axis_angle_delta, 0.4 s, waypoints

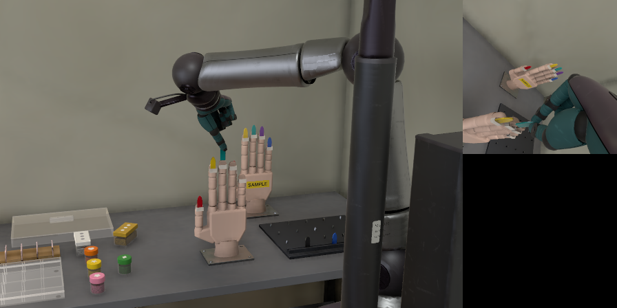R 502 121 275, -1 -43 -90, 94 -32 15, 0, tips 15 40 124, 16 52 126, 7 45 63, -10 43 56, -22 42 51. Camera -708 657 616, 88 -40 -27, -42 -91 1

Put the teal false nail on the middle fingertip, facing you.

position: 0.2 -0.1 -1.3; rotation: -0.41 -0.12 0.91 5.6; gripper: 0.1; thumb: 0.2 0.8 -0.2; index: 0.1 -0.9 -0.3; middle: 0.0 -0.1 0.1; ring: 0.0 0.0 0.0; little: 0.1 -0.1 0.1
